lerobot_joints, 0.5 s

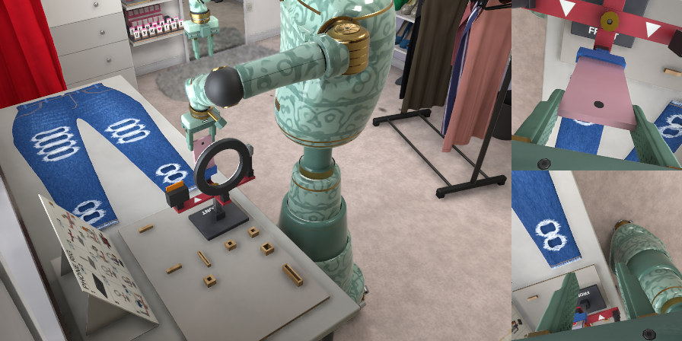R joints 99 72 -101 127 123 -104 -20, 340 -311 460, 0 0 -100, -96 -29 0, 41. L joints 87 15 -116 98 94 -63 40, 393 10 305, 7 -17 -98, 91 42 -1, 68. Torso joints 535. Base. Camera 427 1258 1144, -13 -78 -61, -98 18 -2
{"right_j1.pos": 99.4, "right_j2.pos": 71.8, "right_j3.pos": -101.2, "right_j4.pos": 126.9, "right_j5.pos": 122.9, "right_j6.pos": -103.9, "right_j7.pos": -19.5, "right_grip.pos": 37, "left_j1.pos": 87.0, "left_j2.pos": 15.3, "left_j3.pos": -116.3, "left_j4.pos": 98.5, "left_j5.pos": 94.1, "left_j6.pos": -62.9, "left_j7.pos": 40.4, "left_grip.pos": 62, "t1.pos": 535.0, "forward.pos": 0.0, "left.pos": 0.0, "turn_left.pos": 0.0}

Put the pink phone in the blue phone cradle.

{"right_j1.pos": 99.4, "right_j2.pos": 71.8, "right_j3.pos": -101.2, "right_j4.pos": 126.9, "right_j5.pos": 122.9, "right_j6.pos": -103.9, "right_j7.pos": -19.6, "right_grip.pos": 37, "left_j1.pos": 86.7, "left_j2.pos": 15.4, "left_j3.pos": -116.3, "left_j4.pos": 98.7, "left_j5.pos": 93.1, "left_j6.pos": -62.5, "left_j7.pos": 40.9, "left_grip.pos": 57, "t1.pos": 535.0, "forward.pos": -0.1, "left.pos": 0.1, "turn_left.pos": 0.0}
